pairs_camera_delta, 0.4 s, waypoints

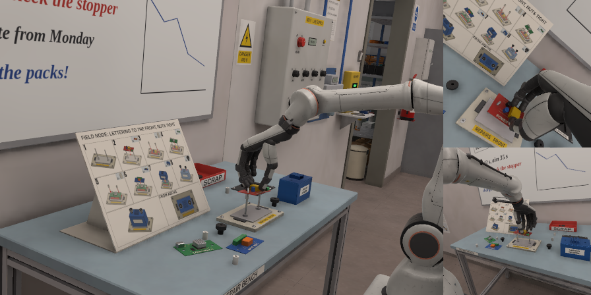R 105 110 1497, -5 98 18, -87 -13 47, 23, tips 20 49 175, 32 93 176, 6 93 176, -18 103 173, -39 106 155. Base. Camera 513, 10 -97 -21

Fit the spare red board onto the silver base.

position x=-1 y=+10 z=+2 rotation rx=-0.1 ry=-0.1 rz=+0.6 grip=-14 thumb thumb_x=+2 thumb_y=+12 thumb_z=-3 index index_x=+0 index_y=-4 index_z=-1 middle middle_x=-1 middle_y=-5 middle_z=-2 ring ring_x=+0 ring_y=+0 ring_z=+0 little little_x=+0 little_y=+0 little_z=+0 | base forward=+0 left=+0 turn_left=+0.0
